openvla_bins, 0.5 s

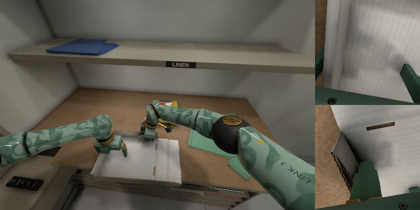R -56 180 646, -22 74 64, -2 65 -76, 0. L -216 238 599, 1 76 64, 100 3 -5, 109. Base. Head 6 40. Camera 583, 0 -76 -64

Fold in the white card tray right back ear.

129 127 129 128 128 128 6 128 128 128 128 128 128 255 128 128 128 128 128
